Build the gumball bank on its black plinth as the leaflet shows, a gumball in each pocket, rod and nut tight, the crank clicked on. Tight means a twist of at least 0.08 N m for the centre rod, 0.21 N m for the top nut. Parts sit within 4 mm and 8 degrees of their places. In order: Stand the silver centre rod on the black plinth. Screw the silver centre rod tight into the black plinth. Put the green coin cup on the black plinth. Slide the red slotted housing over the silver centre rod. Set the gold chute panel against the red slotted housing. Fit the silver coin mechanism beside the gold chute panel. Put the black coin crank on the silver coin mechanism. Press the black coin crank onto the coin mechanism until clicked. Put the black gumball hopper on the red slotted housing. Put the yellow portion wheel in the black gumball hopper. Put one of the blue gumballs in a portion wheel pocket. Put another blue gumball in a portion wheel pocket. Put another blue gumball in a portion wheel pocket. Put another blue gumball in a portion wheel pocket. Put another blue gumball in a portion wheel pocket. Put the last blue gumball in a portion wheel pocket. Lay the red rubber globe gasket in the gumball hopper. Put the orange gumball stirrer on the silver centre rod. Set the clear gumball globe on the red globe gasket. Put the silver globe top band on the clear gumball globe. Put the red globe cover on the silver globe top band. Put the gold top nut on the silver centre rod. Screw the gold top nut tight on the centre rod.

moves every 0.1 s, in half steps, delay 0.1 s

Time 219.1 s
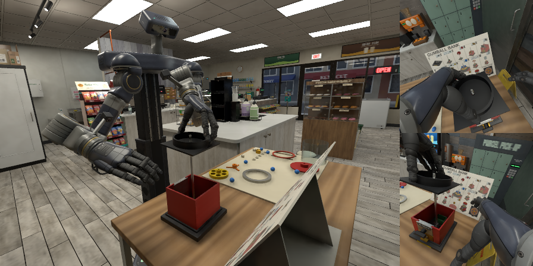C514 R458558368546585525578474443096t515467610i521626610m504627612r488627608l470622587e386549435 L494539389478593471420500560096t515513623i521394624m503397625r487403622l473405607e500535484

L500564503
L500566503
L500564503i497515504r500498500
L500564506
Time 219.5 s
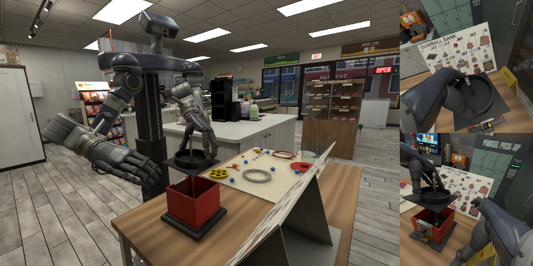C514 R458558368546585525578474443096t515467610i521626610m504627612r488627608l470622587e386549435 L494554388478593471420500560096t515513623i521394624m504397626r487404622l473404607e500541489

L500564506
L500556506r500502500
L500546503
L500536503
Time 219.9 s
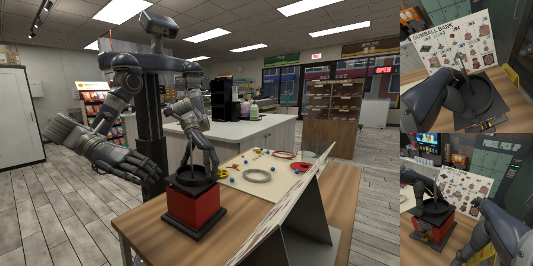C514 R458558368546585525578474443096t515467610i521626610m504627612r488627608l470622587e386549435 L494567389478593471420500560096t515512623i520394624m504397626r487404621l473404607e499545494

L499526504r500498500
L500518506
hold
Lt500474505r500503500
